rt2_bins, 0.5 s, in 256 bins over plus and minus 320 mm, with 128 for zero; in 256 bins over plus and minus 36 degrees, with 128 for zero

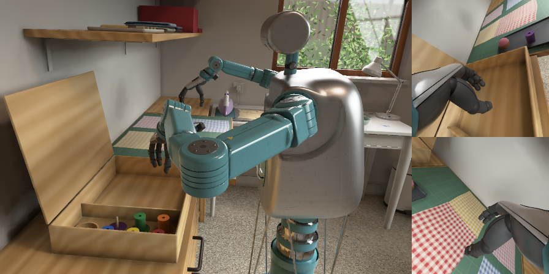R 514 -437 193, 0 0 -100, 97 22 0, 73, tips 15 3 125, 21 91 125, 4 91 125. L 463 157 125, 0 0 -100, -76 66 0, 40, tips 15 -19 125, 24 -74 125, 6 -74 125. Base. Camera 162 1010 532, 18 -93 -32, -98 -20 4

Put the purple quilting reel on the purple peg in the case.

0 128 128 128 128 128 128 61 128 128 128 128 128 128 128 128 128 116 85 128 128 128 105 150 128 128 128 128 128 128 128 128 128 128 128 128
